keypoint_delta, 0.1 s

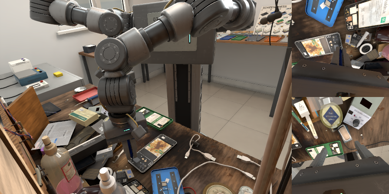R -120 333 636, 0 100 0, -69 0 73, 88. L -87 380 374, 1 100 0, -95 1 -32, 8. Base. Camera 425, -5 47 88, 99 11 0

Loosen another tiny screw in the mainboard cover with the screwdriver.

R500500500 L500500500507500513493500487 B500500500
